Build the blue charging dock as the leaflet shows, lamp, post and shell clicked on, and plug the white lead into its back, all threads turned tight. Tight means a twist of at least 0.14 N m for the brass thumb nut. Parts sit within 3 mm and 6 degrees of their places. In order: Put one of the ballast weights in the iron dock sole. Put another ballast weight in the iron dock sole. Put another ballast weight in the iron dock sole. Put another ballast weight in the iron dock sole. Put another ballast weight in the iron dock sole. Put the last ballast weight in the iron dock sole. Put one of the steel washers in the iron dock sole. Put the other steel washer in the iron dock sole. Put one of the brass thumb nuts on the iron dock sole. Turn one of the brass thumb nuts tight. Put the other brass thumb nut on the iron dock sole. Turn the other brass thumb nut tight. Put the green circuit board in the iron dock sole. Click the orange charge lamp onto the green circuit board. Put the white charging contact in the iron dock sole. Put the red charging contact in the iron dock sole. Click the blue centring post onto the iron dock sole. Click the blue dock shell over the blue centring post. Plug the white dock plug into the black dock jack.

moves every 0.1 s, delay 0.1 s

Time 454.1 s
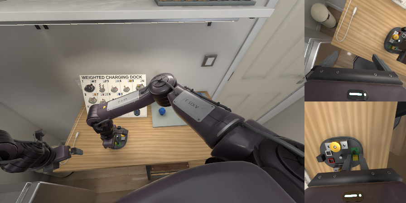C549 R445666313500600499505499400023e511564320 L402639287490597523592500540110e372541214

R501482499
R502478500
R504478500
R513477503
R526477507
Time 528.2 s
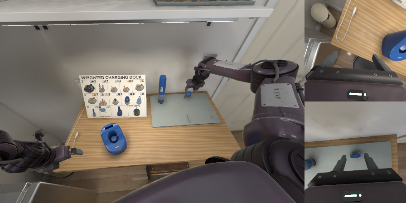C549 R573648410498594534600500507057e590552319 L402639286490597522592500540110e371542214

R500523498
R499518499
R500509499
R499503498
hold
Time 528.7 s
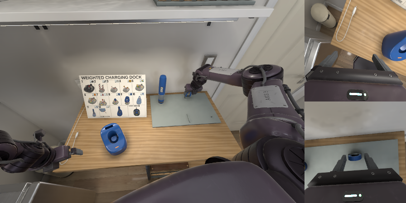C549 R573658410498594534600499507057e588557320 L402639286490597522592500540110e371542213

R500498498
R500498499500500500460
R500499499500500500460
R500499499500500500460
hold
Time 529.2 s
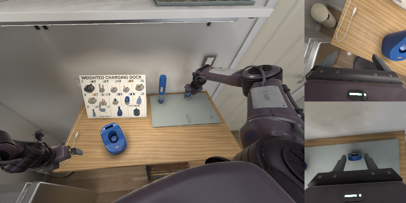C549 R573658410498594534600499507057e587557321 L402639286490597522592500540110e371542213

R500498498501500500460
R501499498501500500490
R500499498500500500490
R500499498500500500490
hold
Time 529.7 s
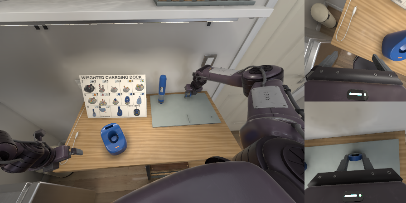C549 R573658410498594534600500507041e588557320 L402639286490597522592500540110e372542213

hold
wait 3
R501487499
R499475498
R490470492
R479471485500499500500
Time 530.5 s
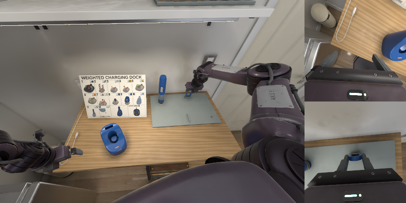C549 R572652409498594535600500507041e590554319 L402639286490597522592500540110e372542213

R469475478500498500500
R462480474499498500500
R458483473499498500500
R457486473500497500500e497493502
R457487472500496500500e494491504
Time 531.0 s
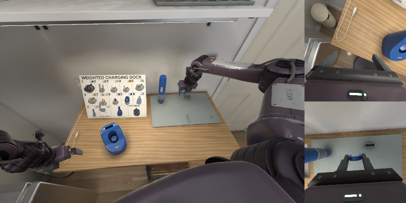C549 R553640397497594534599500511041e595549315 L402639287490597522592500540110e371542214

R457489471500497500500
R457490471500497500500
R457490471500496500500
R457491472499496500500
R457492472499496500500
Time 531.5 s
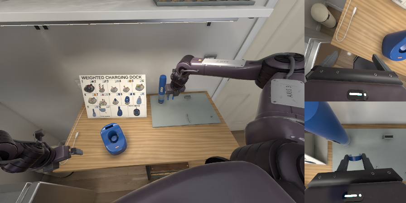C549 R529634382495594534598499517041e592546318 L402639287490597522592500540110e372542214

R458492471500495500500e478492512
R457491471500495501500
R458490471500496500500
R458489472500496500500
R458488472500495500500
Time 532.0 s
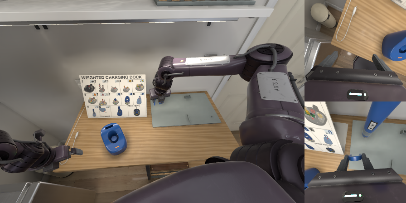C549 R505630367492594534597499526041e581542324 L402639287490597522592500540110e372541214

R458488472499495500500
R458488472499495500500e463492509
R458488472500495500500e461490507
R458488472501495501500e460493505
R458490472500496501500e459492502
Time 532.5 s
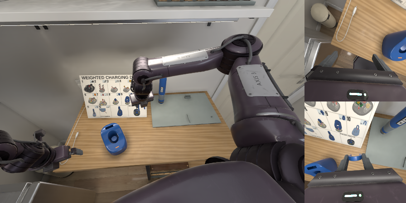C549 R481623352489594533594499535041e562538329 L402639286490597522592500540110e372542214

R458492472499496500500e455485498
R458492472500495500500e454486495
R458494472500495500500e455494494
R458497472500496501500e455500492
R458500473500496501500
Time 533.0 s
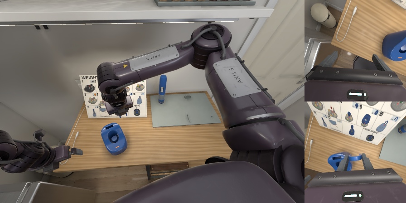C549 R457620336486594531591499542041e538532328 L402639287490597523592500540110e372542214

R460504474500496501500
R470510479
R482515487500498500500
R493512494
R500507498
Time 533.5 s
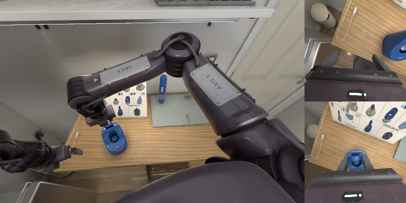C549 R440625326485594530588499547041e519536323 L402639287491597523592500540110e373541214

R502503500
hold
hold
hold
hold
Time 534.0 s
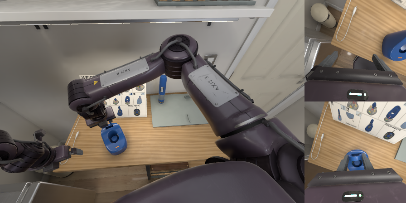C549 R440626326484594530588500547041e518537323 L402639287490597522592500540110e372541214

hold
R504500500
hold
R503499500
R502499499
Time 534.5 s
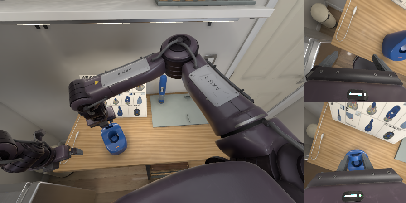C549 R440626326484594530588500547041e519537323 L402639287490597522592500540110e372541214

hold
hold
R501501499501500500500
R501503499
R501503499
R501502499
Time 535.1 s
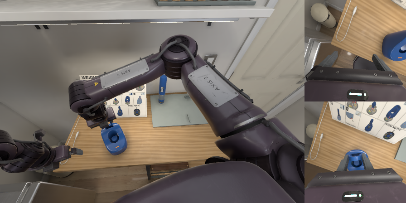C549 R440627326484594531588499547041e518537323 L402639287490597523592500540110e372541214

hold
hold
R502499500
R502499500500501499500
R502500500
R502501500
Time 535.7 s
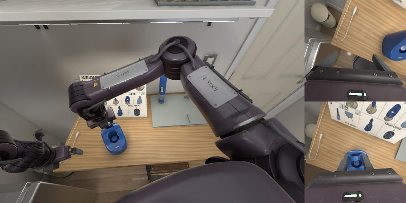C549 R440628326485594531589498547041e517538323 L402639287490597522592500540110e372541214

R502503500
R502503500
R501502500
R501503500
R502504500
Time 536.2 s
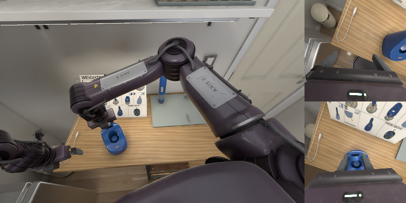C549 R440630326486594531589498546041e517539323 L402639287490597522592500540110e372541214

R502505500
R502505500
R501505499
R501505499
R501505499
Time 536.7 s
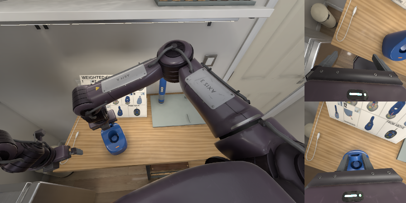C549 R440633326486594531589498546041e517540323 L402639287490597523592500540110e372541214

R501504499
R502504499
R502505499
R502505500
R502503499
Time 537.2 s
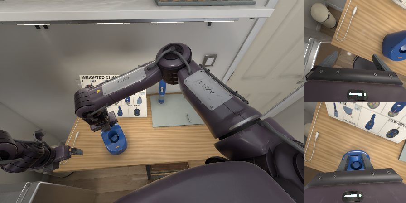C549 R440636326486594531589498546041e516542323 L402639287490597523592500540110e372541214

hold
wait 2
R501500500500500500510
R501500500500500500508
hold
hold
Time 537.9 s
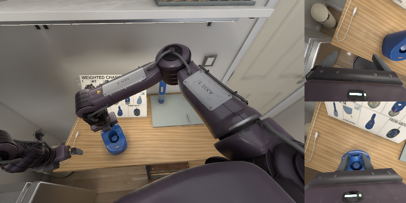C549 R440637326486594531589498546041e516543323 L402639287490597523592500540110e372541214

hold
hold
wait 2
R502488499
R502478499
R502475499
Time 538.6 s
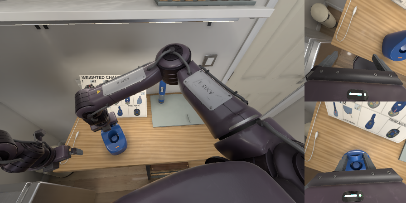C549 R440635326486594531589498546049e516542323 L402639287491597522592500540110e372541214

R502475501500499500500
R509475508499496500500e512484502
R517475516498492499500
R527481525497488498500
R534489532496485497503
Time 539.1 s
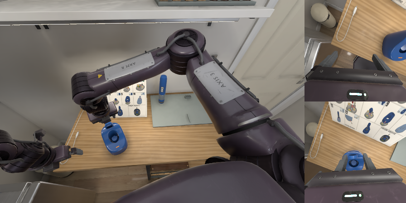C549 R444621330484594529585498552049e524533324 L402639287491597523592500540110e373541214

R536496534495484497500
R534500533495483497508
R534504531496483496500
R535507530496483495512
R537507530497483495500
